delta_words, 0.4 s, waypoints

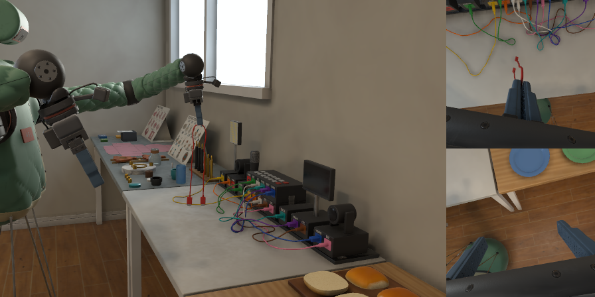R -249 197 837, 39 91 15, 36 0 -93, 110. L -83 180 1629, 15 99 0, 3 0 -100, 3. Base. Camera 549, 0 17 99, 100 -2 0

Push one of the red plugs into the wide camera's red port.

R right 0 tipaway 0 L left 32 down 36 away 37 cw 4 tipleft 1 close 3 B500500500
